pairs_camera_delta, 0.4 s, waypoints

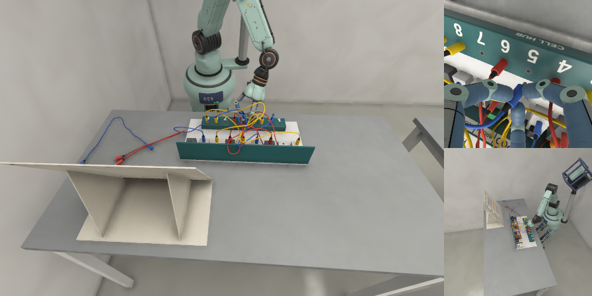R 100 -143 935, -33 80 49, 89 44 -11, 13, tips 0 -15 133, 12 8 140, -12 7 132. Base. Camera 688, -2 -67 -74

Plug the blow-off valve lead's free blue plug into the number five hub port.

position x=-3 y=+5 z=+7 rotation rx=-1.0 ry=+0.3 rz=-0.3 grip=-13 thumb thumb_x=+0 thumb_y=+5 thumb_z=-3 index index_x=-4 index_y=-2 index_z=-1 middle middle_x=+6 middle_y=-6 middle_z=-5 | base forward=+0 left=+0 turn_left=+0.0
